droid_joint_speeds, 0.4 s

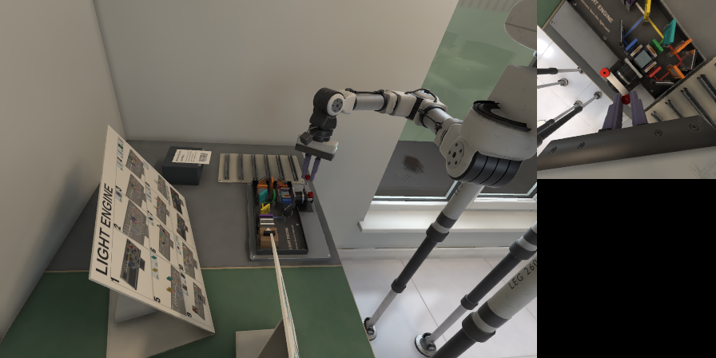R joints 92 85 -86 130 96 -86 -37, 582 -124 901, 6 20 -98, 97 -26 0, 15. Torso joints 628. Base. Camera 636 575 1389, 8 -80 -60, -98 -17 10

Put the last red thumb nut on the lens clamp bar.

[0.00, -0.01, -0.01, 0.00, 0.00, 0.00, -0.02, 1.00, 0.000, 0.000, 0.000, 0.000]
